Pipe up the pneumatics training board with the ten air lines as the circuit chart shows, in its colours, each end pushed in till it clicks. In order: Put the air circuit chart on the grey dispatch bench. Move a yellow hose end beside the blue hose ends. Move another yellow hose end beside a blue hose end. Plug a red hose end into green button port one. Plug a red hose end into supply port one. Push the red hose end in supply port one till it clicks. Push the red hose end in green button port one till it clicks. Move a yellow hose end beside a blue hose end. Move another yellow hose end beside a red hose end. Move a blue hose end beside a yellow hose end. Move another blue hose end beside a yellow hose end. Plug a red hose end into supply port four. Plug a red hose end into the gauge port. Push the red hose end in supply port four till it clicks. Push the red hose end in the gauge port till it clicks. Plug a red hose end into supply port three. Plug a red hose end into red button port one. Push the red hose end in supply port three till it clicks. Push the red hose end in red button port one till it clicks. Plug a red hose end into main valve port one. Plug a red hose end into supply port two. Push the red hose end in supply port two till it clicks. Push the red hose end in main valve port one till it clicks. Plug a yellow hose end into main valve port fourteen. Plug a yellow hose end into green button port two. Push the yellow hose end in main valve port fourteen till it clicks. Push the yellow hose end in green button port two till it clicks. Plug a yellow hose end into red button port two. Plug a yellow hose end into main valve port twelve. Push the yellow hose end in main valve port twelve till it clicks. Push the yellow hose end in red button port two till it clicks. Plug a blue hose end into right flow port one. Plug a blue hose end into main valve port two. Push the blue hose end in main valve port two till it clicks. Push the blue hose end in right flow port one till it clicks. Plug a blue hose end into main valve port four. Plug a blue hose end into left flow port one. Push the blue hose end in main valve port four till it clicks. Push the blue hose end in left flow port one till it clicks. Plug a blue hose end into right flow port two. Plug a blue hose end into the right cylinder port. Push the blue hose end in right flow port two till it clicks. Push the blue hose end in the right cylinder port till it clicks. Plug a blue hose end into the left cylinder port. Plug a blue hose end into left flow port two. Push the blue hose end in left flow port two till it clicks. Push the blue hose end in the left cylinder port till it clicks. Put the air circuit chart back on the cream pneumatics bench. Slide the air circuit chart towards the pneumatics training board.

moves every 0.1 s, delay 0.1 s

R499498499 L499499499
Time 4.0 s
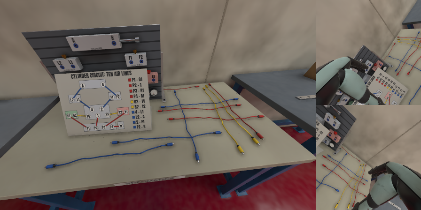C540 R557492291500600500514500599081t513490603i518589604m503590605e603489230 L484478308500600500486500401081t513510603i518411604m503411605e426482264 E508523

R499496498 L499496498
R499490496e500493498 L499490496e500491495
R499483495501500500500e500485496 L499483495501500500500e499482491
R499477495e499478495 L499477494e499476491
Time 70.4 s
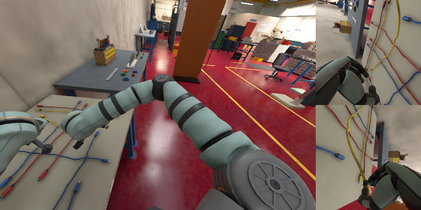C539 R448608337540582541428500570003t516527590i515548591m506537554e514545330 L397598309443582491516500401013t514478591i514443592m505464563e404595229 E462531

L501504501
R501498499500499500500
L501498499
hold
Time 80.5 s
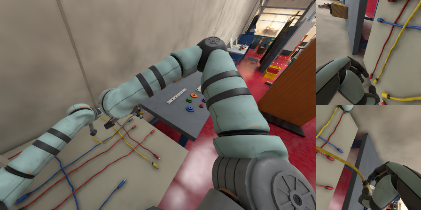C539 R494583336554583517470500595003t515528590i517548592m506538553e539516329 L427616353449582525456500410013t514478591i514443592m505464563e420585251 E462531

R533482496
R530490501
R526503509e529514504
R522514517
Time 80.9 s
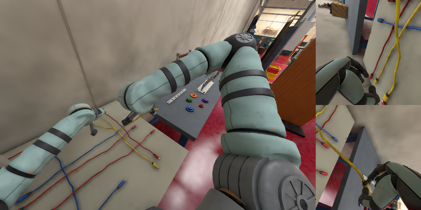C539 R508578336554583517470500596003t515528590i517548592m506538553e555512327 L427616353448582525456500410013t514478591i514443592m505464563e420584251 E462531

R519522522t501507497i500493496
R517525523t501506498i500494497
R516524521t501507497i500493496
R515522518t501508497
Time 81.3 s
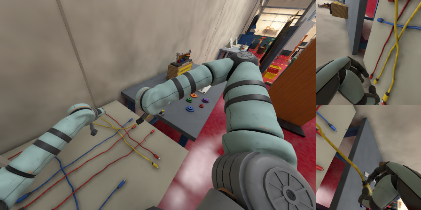C539 R516589346555582516471501596003t515527590i516548592m506538553e566522330 L427616353449582525456500410013t514478591i514443592m505464563e420584251 E462531

R511516513t501508496
R507509508i501492496
R503503503t501507497i501493497
Rt501505498i501496498
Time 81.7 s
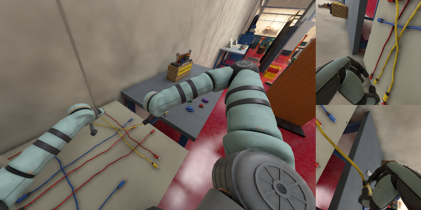C539 R520595352555582516471500596003t515527590i515548592m506538553e571528330 L427616353449582525456500410013t514478591i514443592m505464563e420584251 E462531

Rt501504498
Rm500499501
Rt500504499
hold
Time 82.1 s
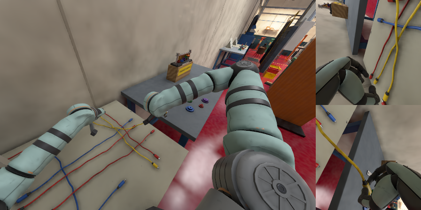C539 R520595352555582517471500596003t516527590i516548592m506537554e572528330 L427616353449582525456500410013t514478591i514443592m505464563e420584251 E462531

R499498498
R498498498 L499499498
hold
L500498498
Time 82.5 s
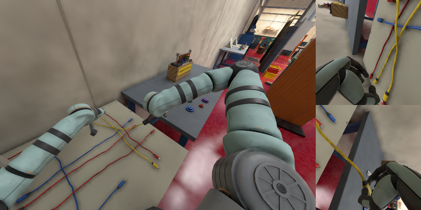C539 R520595352555582517471500596003t515527591i516548592m506537554e571528330 L427616353449582525456500410013t514478591i514443592m505464563e420585251 E462531

hold
hold
B501496499
B505484498
B508471496
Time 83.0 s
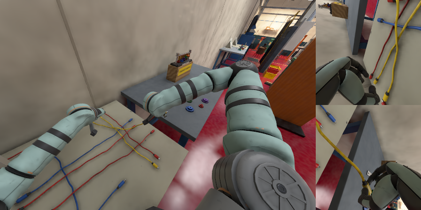C539 R520595352555582517471500596003t515527591i516548592m506537554e573528333 L427616353449582525456500410013t514478591i514443592m505464563e422585254 E462531

B509466495
B508472496
B504485498
hold
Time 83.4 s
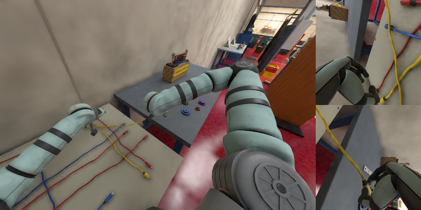C540 R520596351554583516471501596003t515527591i516548592m506537554e570528328 L427616352448582525456499410013t514478591i514443592m505464563e418584249 E462531

hold
hold
hold
hold
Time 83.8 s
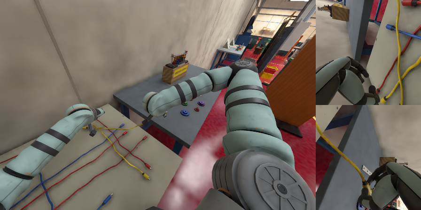C539 R520595352555582517471500596003t515527591i516548592m506537554e572528332 L427616353449582526456501410013t514478591i514443592m505464563e420585252 E462531

L502499501
hold
hold
hold
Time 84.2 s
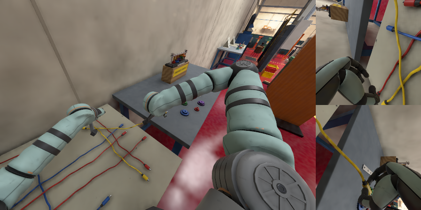C539 R520595351555582516471500596003t515527591i516548592m506537554e571528330 L427616353448582525456500410013t514478591i514443592m505464563e419585250 E462531

hold
hold
hold
hold
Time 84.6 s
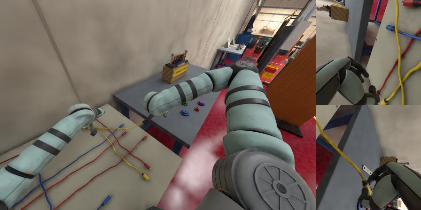C539 R520595352555582517471500596003t515527591i516548592m506537554e571528330 L427616353448582525456500410013t514478591i514443592m505464563e420585251 E462531

L493498496500497500500
L486498494500492500500
L477499492500487500500
L469502490500484500500
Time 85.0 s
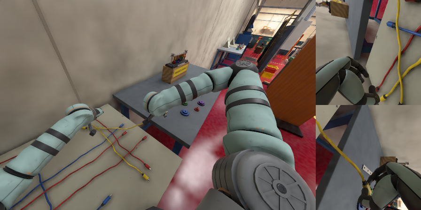C539 R520595352555582517471500596003t515527591i516548592m506537554e571528330 L423616352447582521464500407013t514478591i514443592m505464563e419585250 E462531

L468508490500484500500
L471514491500486500500
L480515493501491501500
L489512495501496501500
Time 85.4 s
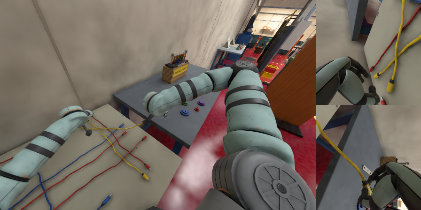C539 R520595352555582517471500596003t515527591i516548592m506537554e571528330 L411620348444582509483500401013t514478591i514443592m505464563e418586249 E462531

L495506497
hold
hold
L501502497500498500500
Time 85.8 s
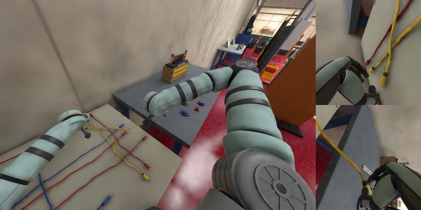C539 R520595352555582517471500596003t515527591i516548592m506537554e571528330 L408624347443582508487500401013t514478591i514443592m505464563e418588248 E462531

L501507497500496500500
L501511497500494500500
L501513497500494500500
L500512497500496500500
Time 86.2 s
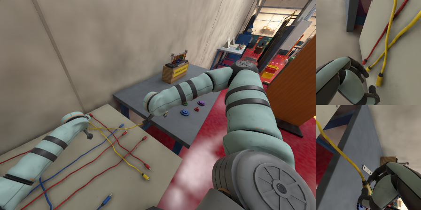C539 R520595352555582517471500596003t515527591i516548592m506537554e571528330 L408628346443582504494500400013t514478591i514443592m505464563e421589249 E462531

L500510498500498500500
L500507498
L500503498
hold
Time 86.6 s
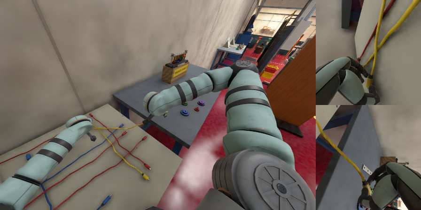C539 R520595352555582517471500596003t515527591i516548592m506537554e571528330 L408633346443582502497500400013t514478591i514443591m505464563e422590249 E462531

hold
Lt501495500i501505500
L500498498
hold
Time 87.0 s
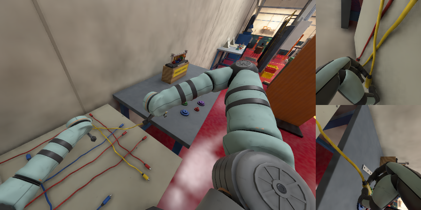C539 R520595352555582517471500596003t515527591i516548592m506537554e571528330 L408633346443582502497500400008t514475591i515446591m505464563e422590249 E462531

Li500505500
Li500505500
Lt500499500
L500498499t500502500i500501500
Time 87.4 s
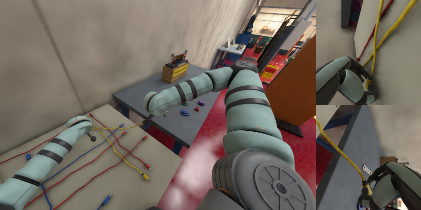C539 R520595352555582517471500596003t515527591i516548592m506537554e571528330 L408633346443582502497500400004t515473591i515450592m505464563e422590249 E462531

Lt500499499i500502499m500500499
L500498498t501495497i501505497m500500497
L500496498t501493497i501506497
R499498498 L500493497t501496498i501503498m500500497
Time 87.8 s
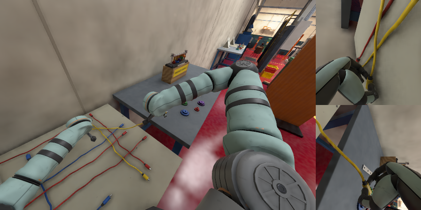C539 R520595352555582517471500596003t515527591i516548592m506537554e571528330 L408633346443582502497500400003t515473590i515451591m505464561e422590249 E462531

R498498498 L499489494t500497499i500503499m500500497
R495499496500499500500 L497484488
R490500494500497500500 L496479482m500500497
R485501492500496500500 L494474476e481504484
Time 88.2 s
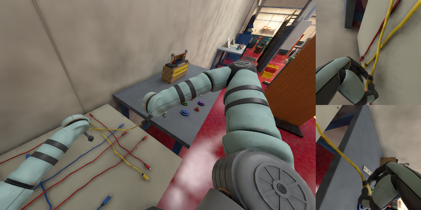C539 R518596351554582518469500595003t515527591i516548592m506537554e569528331 L407626342443582502496500400003t515473590i515451591m505464557e418592245 E462531

R482502492500496500500 L492471471500499500500t500496499i501505498m500500497
R481503491500496500500 L492471468500497500500t500495498
R481503490500495500500 L492474466499495500500t501494498i501506497
R480503491501495500500 L491481463499492500500t501493497m500499498
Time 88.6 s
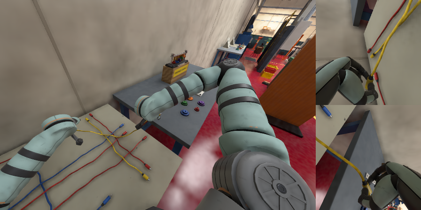C539 R511598348554582520464501593003t515527591i516548592m506537554e563528333 L404616330443582501499501400003t514473590i515452591m505464555e411594238 E462531

R480503491501495501500 L490487460499489500500i501507496
R481503490500495501500 L489490458499487500500t501492497i502508496
R481502490500495500500 L489492457499486501500
R480502491500496500500 L489493457499486501500
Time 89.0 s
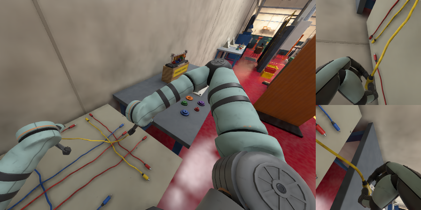C539 R501600344551582526456500590003t515527591i516548592m506537554e552530335 L399611311444582490517500401003t515472590i516452592m505463553e409603227 E462531

R480503491500496500500 L490493457499486500500e505516483
R481503491500495500500 L494493457499486500500
R481503491500495500500 L498493457499487500500
R481503491500495501500 L503494457499489501500
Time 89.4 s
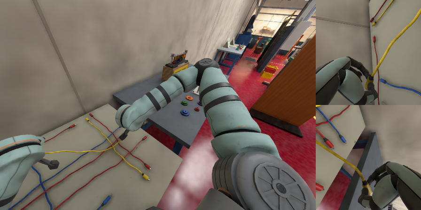C539 R492602341550582529450500587003t515527591i516548592m506537554e543531335 L396608292447582480536500407002t514472590i517452592m505463553e414611219 E462531

R481503491500495501500 L507495458499489501500
R481502491500495500500 L503495461499489500500
R482502492500495500500 L495494465499489500500
R483503492500496500500 L486496471499489500500e508506495
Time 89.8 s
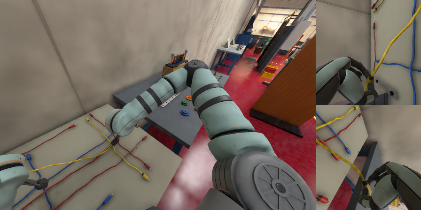C539 R483604338548582532444500583003t515527591i516548592m506537554e534533335 L396605275450582473549501413002t514472590i517452592m505463553e423619214 E462531

R500499499500500500500 L500499499500500500500
hold
hold
R499498498 L498499498
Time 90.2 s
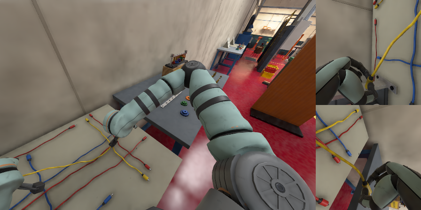C539 R483604338547582532444500583003t515527591i516548592m506537554e534533335 L396605275449582473549501413003t514472590i517452592m505463553e422619214 E462531

hold
L499499498t502493498
Lt502496499i499505498e490495498
Lt502497499i499504498e473487493
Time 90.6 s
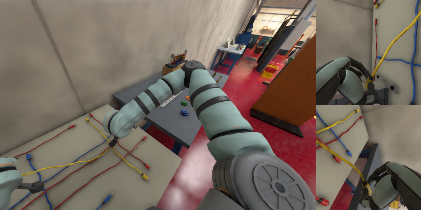C539 R483604338548582532444500583003t515527591i516548592m506537554e534533335 L396605275450582473549501413003t515472590i517452592m505463553e422619214 E462531

Lm500500501e462479490
Lt501495498i501505497e459473490
Le458467491
L502498500t500494497i501506496e455459492
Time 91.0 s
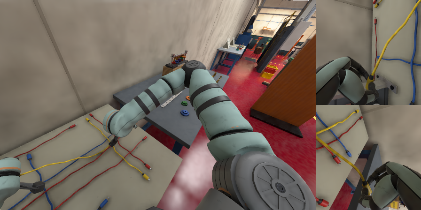C539 R483604338548582532444500583003t515527591i516548592m506537554e535533335 L396606275449582473549502413003t516473591i515452592m505463554e409611211 E462531

L502498500t500493497i501507496m500500499e454448493
Lt501492497e456439495
Le463434499
Le472434502
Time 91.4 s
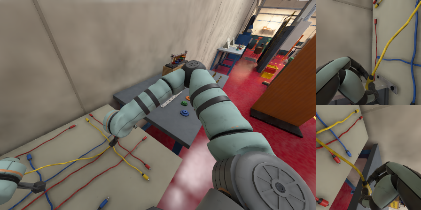C539 R483604338548582532444500583003t515527591i516548592m506537554e535533335 L396606276449581473549502413003t516473590i515452591m505463553e387583208 E462531

L501498499e483443504
L501498499e492468502
hold
L501498499t500494497i501506497
